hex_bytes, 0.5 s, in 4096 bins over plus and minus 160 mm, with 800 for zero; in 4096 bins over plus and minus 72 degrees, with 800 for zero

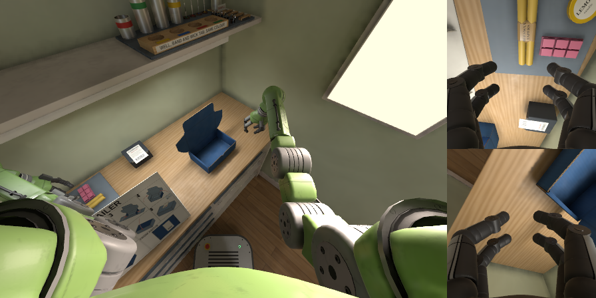R 159 629 575, -20 96 17, -98 -21 1, 32, tips 19 -24 146, 18 24 147, -18 24 147, -18 -24 146. L -663 640 204, 18 98 6, -76 10 64, 68, tips 19 42 147, 18 -42 147, -18 -41 147, -18 41 147. Base. Head 0 55. Camera 1660, 0 82 57, 100 0 0

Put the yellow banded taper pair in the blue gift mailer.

8017FD801800800800BE68008008008008008008008008008008008009CA7F07FC7EE7E980F75C800800800800800800800800800800800800800800800800800
